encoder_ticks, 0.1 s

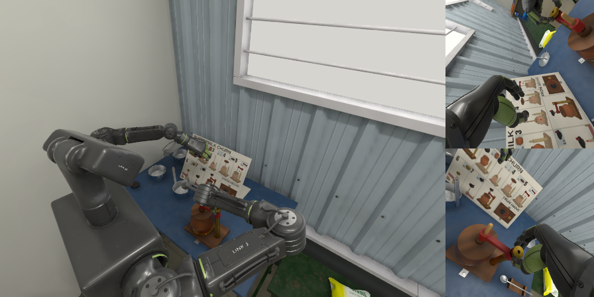R joints 98 20 -105 123 51 -76 96, 405 14 218, 0 0 -100, 97 26 0, 22, tips 16 28 124, 24 65 125, 6 66 126, -10 43 56, -22 42 51. L joints 80 70 -79 104 96 -41 -49, 541 275 280, 50 5 -87, -33 94 -13, 32, tips 15 -23 124, 23 -70 125, 7 -70 126, -10 -40 66, -22 -39 60. Torso joints 452. Base. Camera 6 -424 961, 56 59 -58, 73 -68 2
3162,2279,851,3444,2631,1181,3142,22,16,28,124,24,65,125,6,66,126,-10,43,56,-22,42,51,2958,2846,1151,3233,3143,1583,1486,32,15,-23,124,23,-70,125,7,-70,126,-10,-40,66,-22,-39,60,452,0,0,2048

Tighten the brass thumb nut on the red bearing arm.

3145,2175,871,3382,2700,976,3410,7,17,48,118,22,54,122,6,55,122,-10,43,56,-22,42,51,2956,2845,1149,3232,3141,1586,1485,32,15,-23,124,23,-70,125,6,-71,125,-10,-40,66,-21,-39,60,455,0,0,2048
